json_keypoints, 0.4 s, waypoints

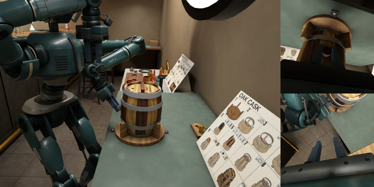R 371 -111 379, 0 1 -100, 99 12 0, 34. L 387 18 131, 49 29 -83, -51 86 -1, 24. Base. Camera 881 -670 531, -45 82 -36, 87 49 4
{"right": {"points": [370.9, -112.2, 498.7, 344.5, -114.5, 378.5, 398.2, -107.9, 378.8]}, "left": {"points": [328.4, -16.1, 230.1, 375.4, 37.1, 130.8, 398.1, -0.9, 131.0]}, "base": [0.0, 0.0, 0.000]}

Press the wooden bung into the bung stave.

{"right": {"points": [371.7, -112.4, 498.2, 345.2, -114.6, 378.1, 398.9, -108.1, 378.3]}, "left": {"points": [321.4, -21.2, 227.1, 375.7, 22.5, 128.8, 386.3, 4.7, 129.0]}, "base": [0.1, 0.0, 0.000]}
